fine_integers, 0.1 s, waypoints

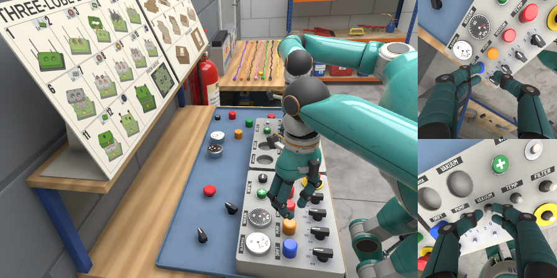R 410 -53 917, 7 -4 -100, -35 -94 1, 14, tips 0 -16 146, 12 15 147, -12 15 147. L 410 339 988, 0 0 -100, -79 -62 0, 21, tips 0 20 145, 12 -18 147, -12 -19 147. Base. Camera 460 786 1435, 20 -82 -54, -98 -19 -8
40964,-5307,91672,30660,-5559,1112,1416,0,-1632,14590,1152,1496,14659,-1151,1493,14665,40974,33882,98790,-28214,13734,-33,2105,0,1972,14537,1151,-1833,14651,-1152,-1855,14659,0,0,0

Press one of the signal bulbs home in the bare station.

40576,-5874,92105,30641,-5562,1126,1506,0,-1643,14588,1152,1474,14663,-1152,1478,14669,40895,33815,98815,-28214,13735,-32,2038,0,1927,14567,1152,-1860,14694,-1151,-1838,14700,-73,14,1
